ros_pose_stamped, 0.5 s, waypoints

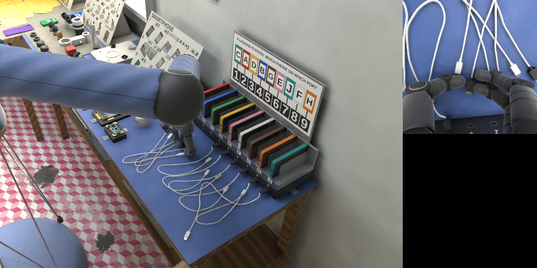R 691 -329 5, 3 0 -100, 21 98 1, 17, tips 0 -21 158, 15 19 160, -15 19 160. Base. Camera 107 -1206 1001, 45 60 -66, 81 -59 1
pose: {position: {x: 0.6911, y: -0.3294, z: 0.0049}, orientation: {x: 0.108, y: 0.994, z: 0.002, w: 0.015}}
gripper: {position: 0.0167}
thumb: {thumb_x: 0.0000, thumb_y: -0.0206, thumb_z: 0.1584}
index: {index_x: 0.0152, index_y: 0.0187, index_z: 0.1601}
middle: {middle_x: -0.0152, middle_y: 0.0186, middle_z: 0.1598}
base: {forward: 0.0000, left: 0.0000, turn_left: 0.000}

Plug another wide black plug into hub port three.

pose: {position: {x: 0.6911, y: -0.3294, z: 0.0009}, orientation: {x: 0.108, y: 0.994, z: 0.001, w: 0.014}}
gripper: {position: 0.0177}
thumb: {thumb_x: 0.0000, thumb_y: -0.0213, thumb_z: 0.1587}
index: {index_x: 0.0152, index_y: 0.0192, index_z: 0.1604}
middle: {middle_x: -0.0152, middle_y: 0.0190, middle_z: 0.1600}
